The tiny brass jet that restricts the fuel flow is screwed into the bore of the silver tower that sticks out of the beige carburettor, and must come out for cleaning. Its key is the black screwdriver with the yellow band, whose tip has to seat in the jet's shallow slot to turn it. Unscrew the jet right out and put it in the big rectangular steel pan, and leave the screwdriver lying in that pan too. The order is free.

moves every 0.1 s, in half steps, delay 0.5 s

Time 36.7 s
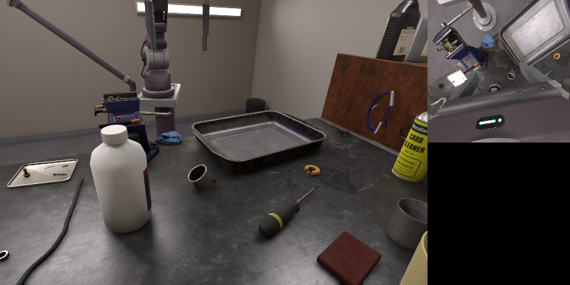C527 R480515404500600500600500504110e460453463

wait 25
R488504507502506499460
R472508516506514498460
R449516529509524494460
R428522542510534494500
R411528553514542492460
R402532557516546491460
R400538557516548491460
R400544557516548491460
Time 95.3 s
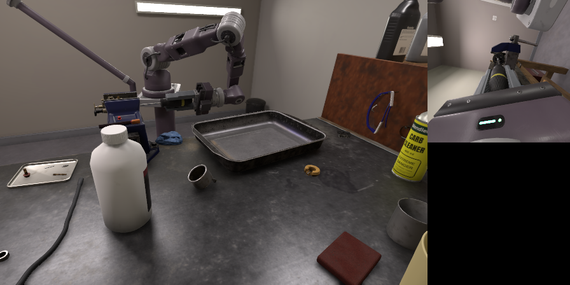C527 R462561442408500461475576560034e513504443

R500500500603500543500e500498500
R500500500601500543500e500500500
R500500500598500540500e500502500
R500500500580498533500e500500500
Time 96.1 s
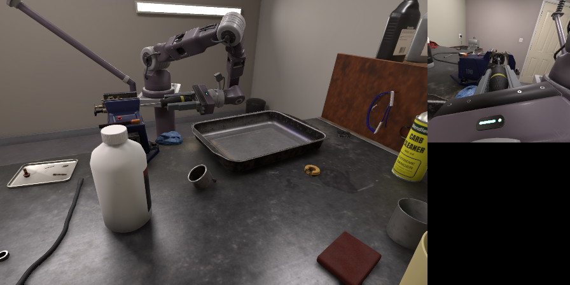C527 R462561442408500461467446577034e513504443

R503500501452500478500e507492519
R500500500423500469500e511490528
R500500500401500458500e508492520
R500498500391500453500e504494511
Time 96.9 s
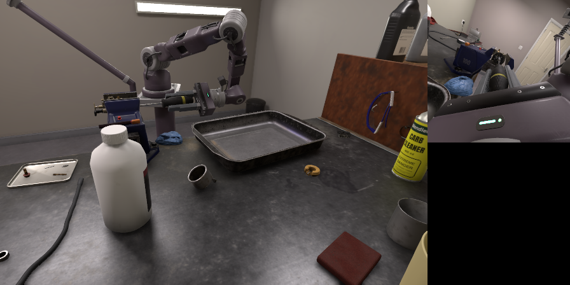C527 R463561442408500461464460584034e516502449

R500500500387500450500e501500502
R500500500385500449500e499500498
R500500500385500449500e501500502
R500500500386502451500e499502498
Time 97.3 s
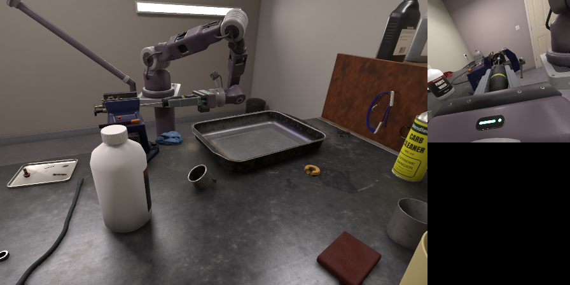C527 R463561443408500461465543583034e515502449

R502500499386502451500e501500504
R499500498387500450500e504496509
R500500500393500453500e507492519
R500500500430500470500e506496515
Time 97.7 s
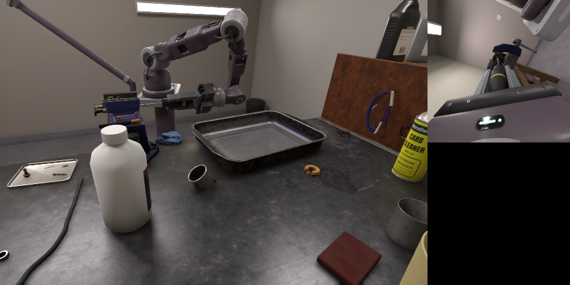C527 R463561443408500461490597524034e515502449

R500500500471500488500
R500500500
hold
R500500500500500500500
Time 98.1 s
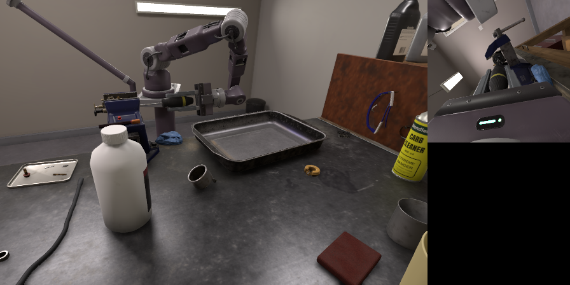C527 R463561442408500461522583449034e516501451

hold
R496500500
R496498500
R496498500
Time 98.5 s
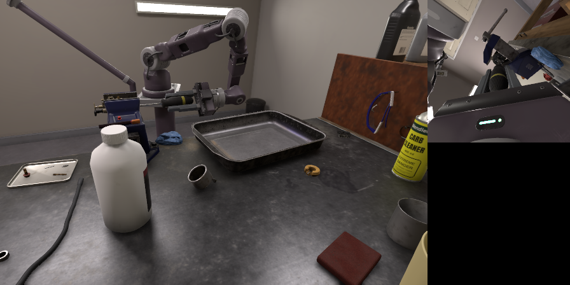C527 R463561442408500461526575439034e517501452

hold
R498496501
hold
R496496501
hold
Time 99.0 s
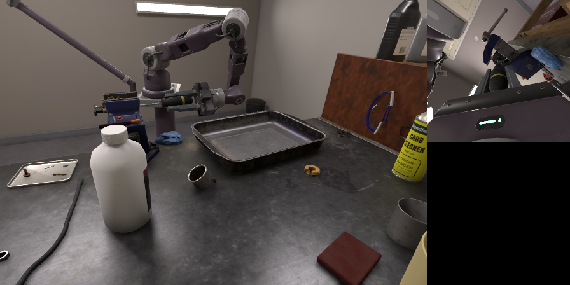C527 R462561442408500460527575439034e516501452

R497500499
R499502498
R499502498
hold
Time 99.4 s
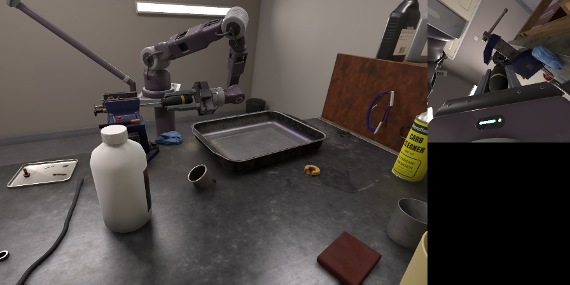C527 R462561442408501460527575439034e516500452

hold
R500500500539500517500
R500500500578500533500e481518454
R500500500599500542500e478522446
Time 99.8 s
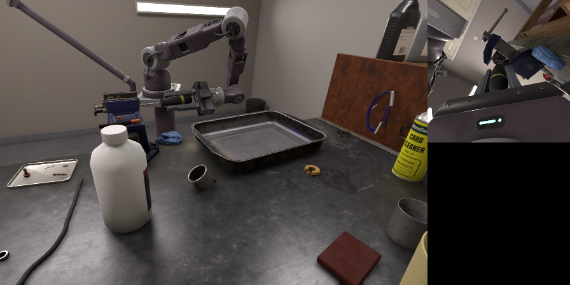C527 R462561442408500460527575439034e516501452

R499500498601500543500e487514467
R499500498601500543500e494506485
R499500498599500542500e498502494
R500500500601500543500e500500500
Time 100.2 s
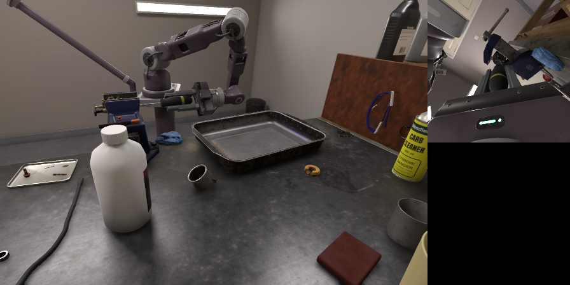C527 R462561442408500460517590460034e515502448

R500500500601500543500e501498504
R500500500601500543500e500500500
R500500500601500543500e500502500
R500500500601500543500e501500502
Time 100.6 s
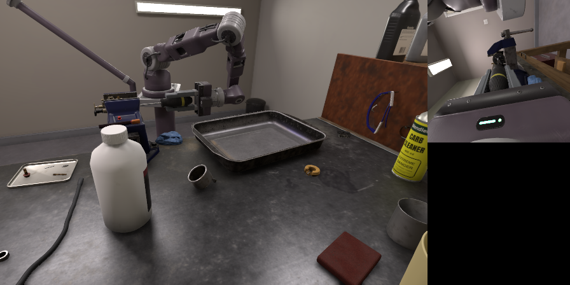C527 R462561442408500461491597521034e513504443

R500500500601500543500e502498506
R500500500599500542500e499502498
R500500500599500542500e499502496
R500502500601500543500e500500500
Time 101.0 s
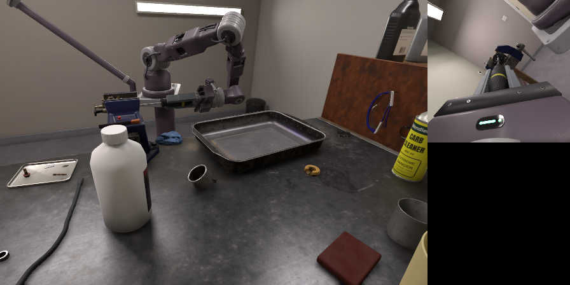C527 R462561442408500461465546582034e513504443

R500502500599500542500e501500502
R500500500581500534500e499502498
R501500502556500523500e501498502
R503500503530500511500e503496507
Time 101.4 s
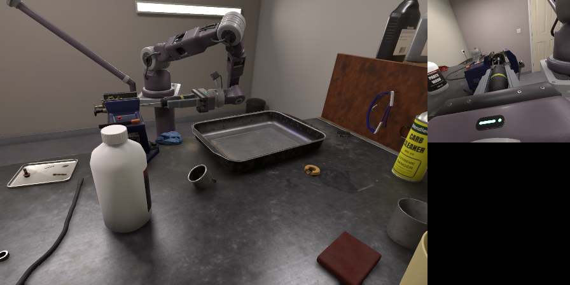C527 R462561442408500461461481590034e513504443

R505500502510500503500
R504500500481500490500
R503500501452500478500e508490520
R501500502422500467500e513488532
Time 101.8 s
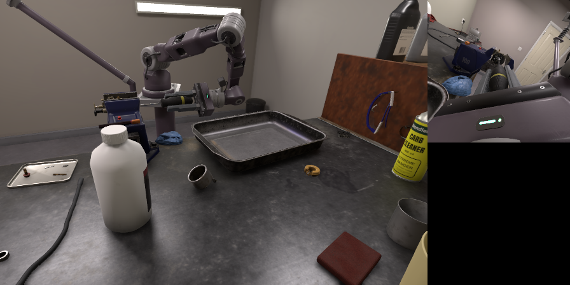C527 R462561442408500461475425560034e513505443

R500498500401500458500e509492522
R500498500388500452500e504496511
R500500500387500450500e500500500
R500500500386502451500e501500502
